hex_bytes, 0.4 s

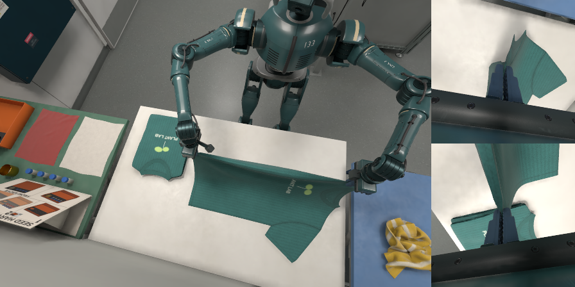R -141 849 283, -1 100 -5, -23 -5 -97, 4. L 476 849 145, -1 100 -4, -24 -4 -97, 4. Base. Camera 1886, -6 93 35, 100 6 0

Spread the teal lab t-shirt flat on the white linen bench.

7F668293278080F803F9A7F968B93A7658067E8FAC800800800
